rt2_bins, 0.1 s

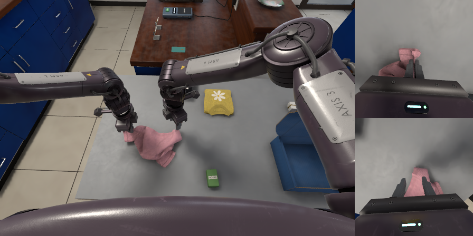R 495 10 88, 0 0 -100, -86 -51 0, 43. L 482 206 56, 0 0 -100, 100 0 0, 3. Base. Head 0 57. Camera 127 2 706, 54 0 -84, 0 -100 0

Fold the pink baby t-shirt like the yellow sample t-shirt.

0 128 128 128 128 128 128 156 128 127 129 128 128 128 251 128 128 128 128 128
